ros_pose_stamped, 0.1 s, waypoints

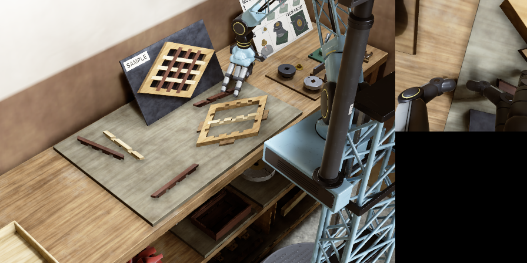R 725 -217 28, -2 -4 -100, -31 95 -3, 20, tips 0 -23 158, 30 125 157, 0 20 160, -30 125 157. Camera -730 1254 1450, 59 -49 -64, -64 -77 0
pose: {position: {x: 0.7250, y: -0.2173, z: 0.0279}, orientation: {x: 0.159, y: -0.987, z: 0.018, w: 0.014}}
gripper: {position: 0.0201}
thumb: {thumb_x: 0.0000, thumb_y: -0.0232, thumb_z: 0.1581}
index: {index_x: 0.0303, index_y: 0.1246, index_z: 0.1570}
middle: {middle_x: 0.0000, middle_y: 0.0202, middle_z: 0.1598}
ring: {ring_x: -0.0303, ring_y: 0.1248, ring_z: 0.1567}

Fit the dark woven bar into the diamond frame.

pose: {position: {x: 0.7244, y: -0.2174, z: 0.0376}, orientation: {x: 0.155, y: -0.988, z: 0.020, w: 0.019}}
gripper: {position: 0.0200}
thumb: {thumb_x: 0.0000, thumb_y: -0.0229, thumb_z: 0.1583}
index: {index_x: 0.0303, index_y: 0.1250, index_z: 0.1573}
middle: {middle_x: 0.0000, middle_y: 0.0207, middle_z: 0.1607}
